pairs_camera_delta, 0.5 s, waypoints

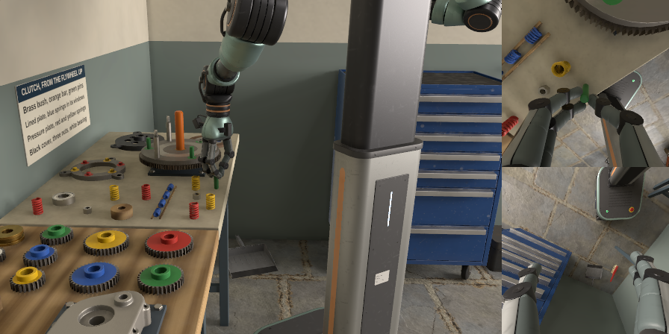R 408 -305 1599, -1 94 33, -88 15 -45, 126, tips 0 -75 146, 12 74 147, -12 74 147. L -85 11 1215, -3 95 30, 66 -21 72, 3, tips 0 11 146, 12 -12 147, -12 -6 146. Base. Camera 455, 1 -95 -32

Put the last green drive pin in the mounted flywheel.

R: position x=-1 y=+0 z=+0 rotation rx=-0.2 ry=+0.0 rz=-0.1 thumb thumb_x=+0 thumb_y=+0 thumb_z=+0 index index_x=+0 index_y=+0 index_z=+0 middle middle_x=+0 middle_y=+0 middle_z=+0 | L: position x=-10 y=-35 z=+9 grip=-3 thumb thumb_x=+0 thumb_y=-5 thumb_z=-2 index index_x=+0 index_y=+7 index_z=-2 middle middle_x=+0 middle_y=+1 middle_z=-1 | base forward=+0 left=+0 turn_left=+0.0
